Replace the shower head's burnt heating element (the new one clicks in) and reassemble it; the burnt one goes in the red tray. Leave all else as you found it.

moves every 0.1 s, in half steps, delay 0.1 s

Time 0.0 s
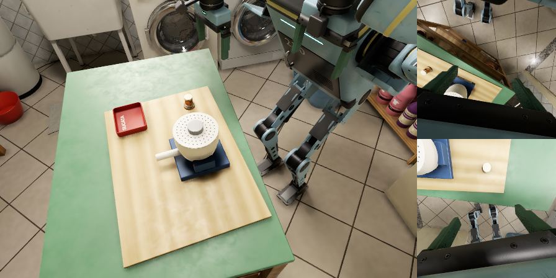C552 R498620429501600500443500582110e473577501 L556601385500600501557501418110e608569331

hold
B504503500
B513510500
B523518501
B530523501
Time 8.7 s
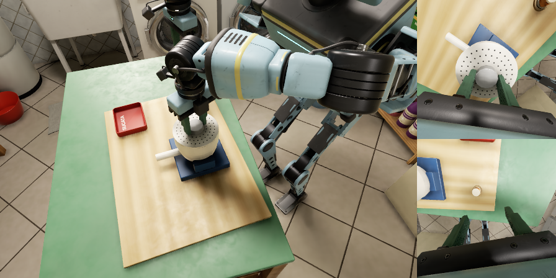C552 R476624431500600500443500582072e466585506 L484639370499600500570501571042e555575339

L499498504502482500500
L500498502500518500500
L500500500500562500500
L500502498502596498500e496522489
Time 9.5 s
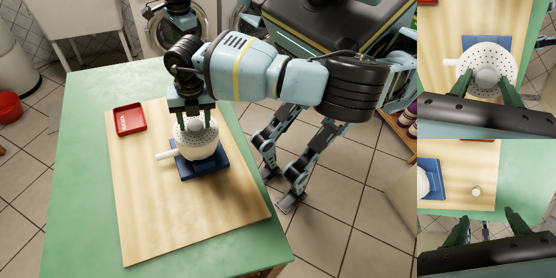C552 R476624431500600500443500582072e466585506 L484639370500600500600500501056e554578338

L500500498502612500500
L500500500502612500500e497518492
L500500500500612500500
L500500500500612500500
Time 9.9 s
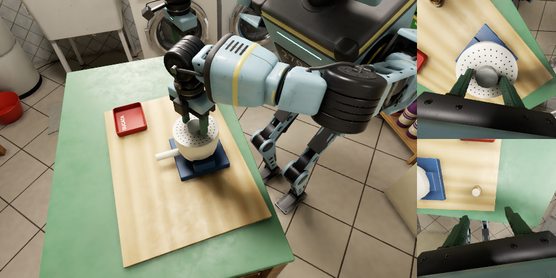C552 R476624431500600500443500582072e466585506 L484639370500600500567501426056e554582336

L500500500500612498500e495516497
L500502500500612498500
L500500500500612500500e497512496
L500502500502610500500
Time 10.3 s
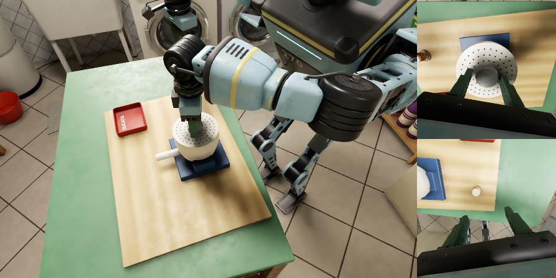C552 R476624431500600500443500582072e466585506 L484639370500600500490500401056e553586335

L500498500502610500500e499512496
L500500500500608500500
L500500500500590500500
L500502500500562498478
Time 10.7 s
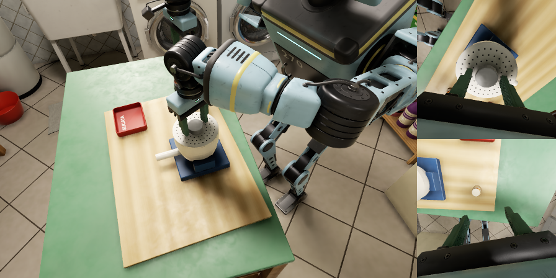C552 R476624431500600500443500582072e466585506 L484639370500600500421500438056e553589334

L500500500500522500500e498496502
L500500500500484500500
L500498500500440500500
L500498500498404500500e503486504
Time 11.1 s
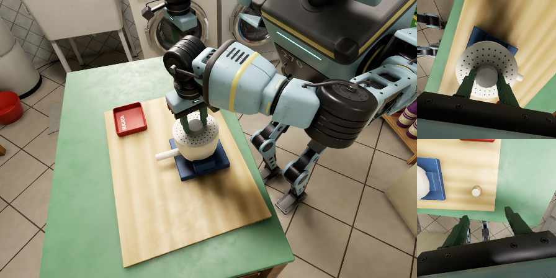C552 R476624431500600500443500582072e466585506 L484639370500600500418500443042e553589334

L500498500498390500500
L500498500498388500500
L500498500498388502500e505480503
L500498500498388500500
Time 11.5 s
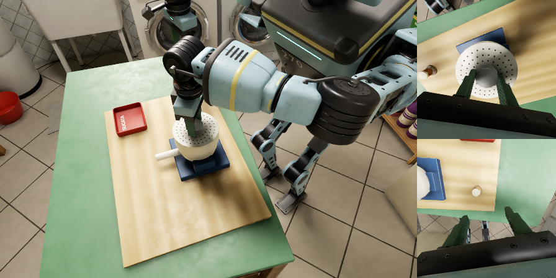C552 R476624431500600500443500582072e466585506 L484639370500600501485501401042e553587334

L500498502498390500500
L500498502496390501500e503480508
L500498502496388499500
L500498502498388498500e502478512
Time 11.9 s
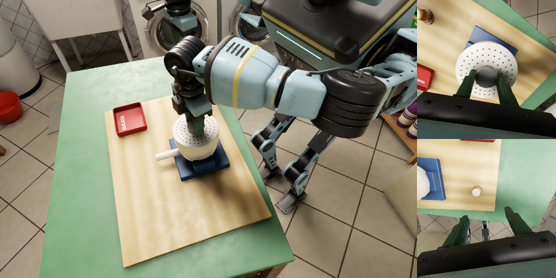C552 R476624431500600500443500582072e466585506 L484639370499600501563501422042e554583335

L500498502498388498500
L501498504498388498500e500478514
L501498504498390498500
L499498504500390498500e501476516
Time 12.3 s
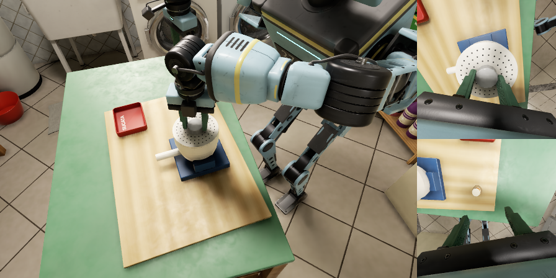C552 R476624431500600500443500582072e466585506 L484639370499600500600501495042e555579337

L499498504500388498500
L499498504500392500500
L499498504502412500500
L499498504502436500500e502484512
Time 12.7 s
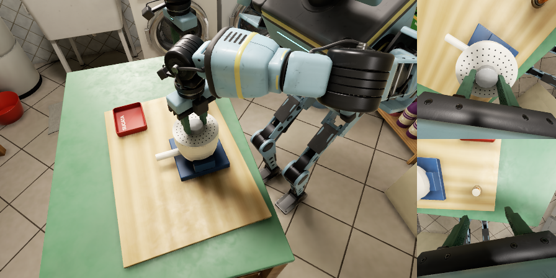C552 R476624431500600500443500582072e466585506 L484639370500600499573500568042e555574339

L499498504500466500500
hold
hold
hold
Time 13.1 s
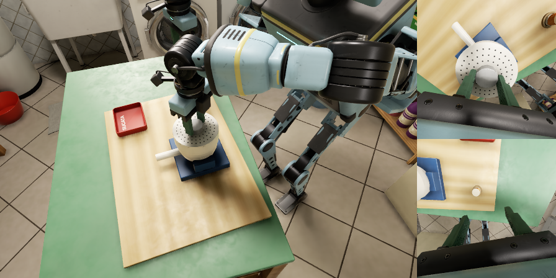C552 R476624431500600500443500582072e466585506 L484639370500600499556500583042e555572341

L499498504502512502514
L499498504502530502500
L498498502500564500500
L500502498500594498500e496520489
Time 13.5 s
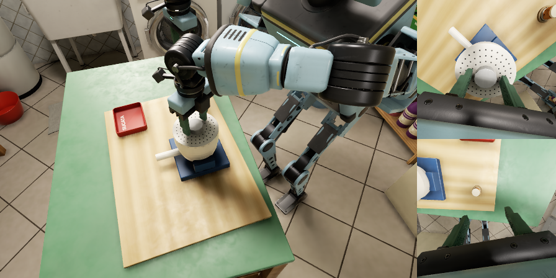C552 R476624431500600500443500582072e466585506 L484638370500600500569500573056e555573341

L500500498502608500500
L500500500502612500500e498520488
L500502500500612500500
L500500500500612500500
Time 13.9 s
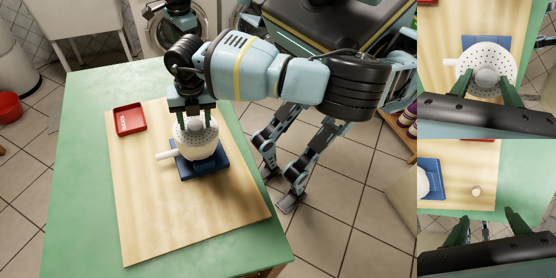C552 R476624431500600500443500582072e466585506 L484639370500600500600500501056e555577338

L500500498500612500500e495518493
L500500498500612498500
L500500500502612498500e499516494
L500502500502610500500
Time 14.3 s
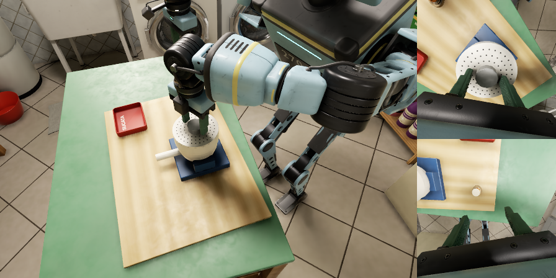C552 R476624431500600500443500582072e466585506 L484639370500600500567500426056e554582336

L500500500500610500500
L500500500500612500500e497514496
L500500500500612500500
L500500500500612500500e497512496
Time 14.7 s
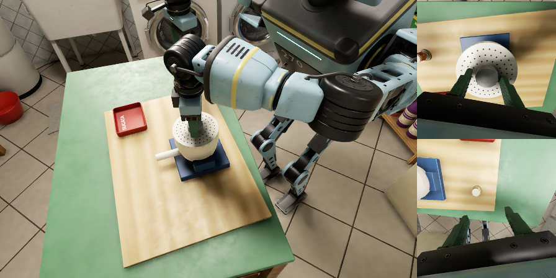C552 R476624431500600500443500582072e466585506 L484638370500600500490500400056e553585335

L500500500500612498500
L500500500502608498500e498512498
L500502500502588500500
L500500498500562500478
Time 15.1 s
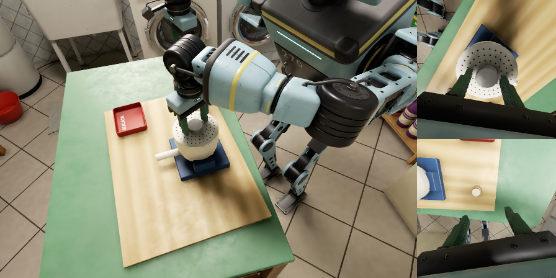C552 R476624431500600500443500582072e466585506 L484639370500600500418500443056e553589334

L500500500500522500500
L500500502500484500500
L500500500500440500500e502490502
L500498500498406500500
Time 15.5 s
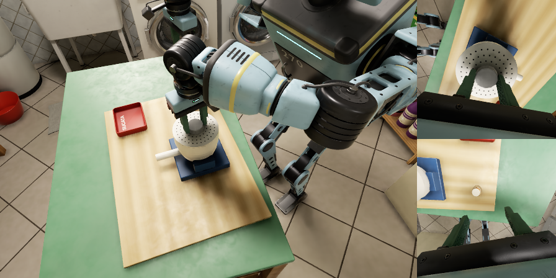C552 R476624431500600500443500582072e466585506 L484639370500600500423500436042e553589334

L500498500498390500500e501482506
L500498500498388502490
L500496500498388502500e503482504
L500496500498388500500
